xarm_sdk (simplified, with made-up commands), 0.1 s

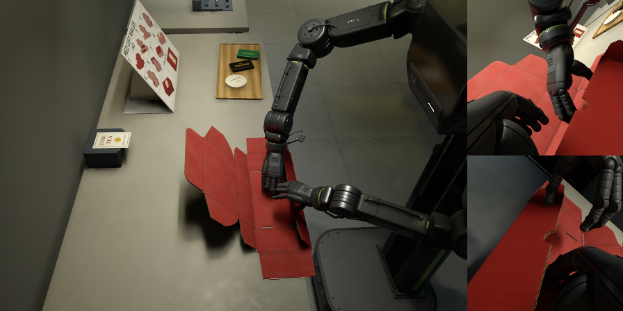R 452 -46 18, -2 -9 -100, 20 97 -9, 60, tips 13 3 105, 18 74 105, 3 76 105, -10 76 102, -23 77 91. L 431 63 69, 28 -24 -93, -72 59 -37, 60, tips 14 -3 104, 18 -76 105, 3 -76 106, -10 -76 102, -23 -77 91. Base. Camera 643 766 991, -5 -69 -72, -100 6 1
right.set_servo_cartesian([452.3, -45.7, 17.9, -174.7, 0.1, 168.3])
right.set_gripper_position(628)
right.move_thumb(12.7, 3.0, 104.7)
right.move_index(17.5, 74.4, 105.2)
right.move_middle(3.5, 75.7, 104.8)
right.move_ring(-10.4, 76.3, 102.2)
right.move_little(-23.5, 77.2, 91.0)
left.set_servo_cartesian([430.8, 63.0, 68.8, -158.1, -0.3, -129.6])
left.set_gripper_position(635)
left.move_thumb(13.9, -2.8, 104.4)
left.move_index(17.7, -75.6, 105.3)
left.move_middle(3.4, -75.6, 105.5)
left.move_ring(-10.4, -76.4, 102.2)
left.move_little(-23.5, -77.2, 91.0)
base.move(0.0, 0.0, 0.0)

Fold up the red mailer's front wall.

right.set_servo_cartesian([451.1, -47.1, 8.3, -172.8, -0.2, 168.3])
right.set_gripper_position(701)
right.move_thumb(12.8, 2.8, 104.7)
right.move_index(17.5, 83.3, 104.3)
right.move_middle(2.6, 79.8, 105.7)
right.move_ring(-10.5, 76.3, 102.2)
right.move_little(-22.7, 77.5, 90.5)
left.set_servo_cartesian([406.8, 76.8, 76.8, -155.2, 0.0, -129.6])
left.set_gripper_position(554)
left.move_thumb(9.8, -10.4, 104.3)
left.move_index(17.7, -75.9, 105.3)
left.move_middle(3.3, -75.8, 105.5)
left.move_ring(-10.5, -76.4, 102.2)
left.move_little(-22.7, -77.5, 90.5)
